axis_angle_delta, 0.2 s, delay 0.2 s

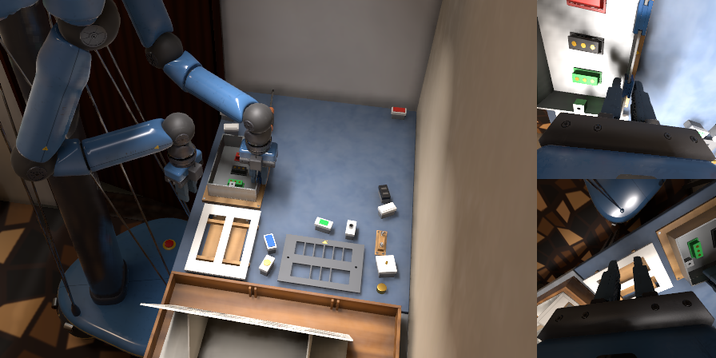R 212 -181 948, 0 0 -100, 58 81 0, 24. L 402 -85 877, 0 0 -100, 97 -26 0, 19. Base. Camera 326 -1262 2214, 6 66 -75, 100 -9 0

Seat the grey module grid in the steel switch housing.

right position: 0.0 0.0 0.0
left position: 0.0 0.8 2.6; rotation: 0.08 0.11 0.99 0.3
base: 0.0 0.0 0.0
